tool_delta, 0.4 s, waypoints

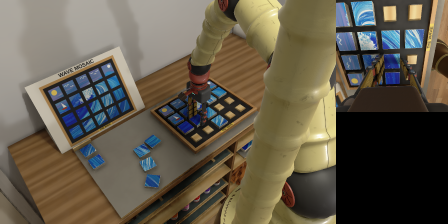R 82 888 855, 0 100 0, 62 0 -78, 50. Base. Camera 940, -3 70 71, 100 5 0

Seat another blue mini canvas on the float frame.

R501500500501501500515 B500500500
